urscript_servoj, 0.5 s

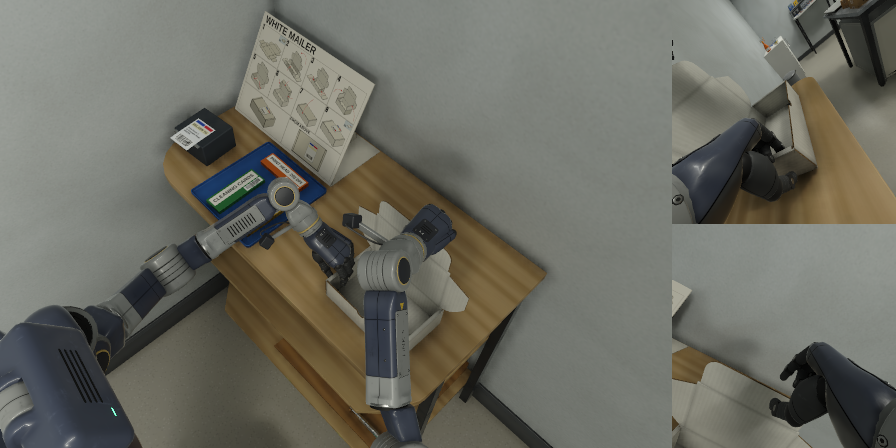R joints 15 92 -54 67 41 -69 46, 702 -40 1131, 41 23 -88, 91 -1 42, 17, tips 15 24 124, 15 69 126, 6 43 74, -10 40 66, -22 39 59. L joints 24 67 -46 55 87 -85 -62, 604 103 894, 6 -19 -98, -16 97 -19, 11, tips 15 -28 124, 15 -65 126, 7 -43 73, -10 -40 66, -21 -39 60. Torso joints 476. Base. Camera 138 -393 2019, 41 43 -80, 73 -68 0
servoj([0.2566, 1.5986, -0.9477, 1.1690, 0.7168, -1.2099, 0.8067]) # right
rq_move(210) # right
set_thumb([0.015, 0.024, 0.124]) # right
set_index([0.015, 0.069, 0.126]) # right
set_middle([0.006, 0.043, 0.074]) # right
set_ring([-0.010, 0.040, 0.066]) # right
set_little([-0.022, 0.039, 0.059]) # right
servoj([0.4235, 1.1744, -0.7942, 0.9683, 1.5122, -1.4833, -1.0793]) # left
rq_move(226) # left
set_thumb([0.015, -0.028, 0.124]) # left
set_index([0.015, -0.065, 0.126]) # left
set_middle([0.007, -0.043, 0.073]) # left
set_ring([-0.010, -0.040, 0.066]) # left
set_little([-0.021, -0.039, 0.060]) # left
set_torso([0.476])
set_base([0.000, 0.000, 0.0000])

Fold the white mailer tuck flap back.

servoj([0.2840, 1.5363, -0.9855, 1.2252, 0.6767, -1.1830, 0.8510]) # right
rq_move(232) # right
set_thumb([0.015, 0.029, 0.124]) # right
set_index([0.015, 0.065, 0.125]) # right
set_ring([-0.010, 0.040, 0.065]) # right
set_little([-0.021, 0.039, 0.059]) # right
servoj([0.4077, 1.1701, -0.8057, 0.9311, 1.5037, -1.4822, -1.0901]) # left
rq_move(225) # left
set_middle([0.006, -0.045, 0.083]) # left
set_ring([-0.010, -0.040, 0.065]) # left
set_torso([0.474])
set_base([0.000, 0.000, 0.0006])
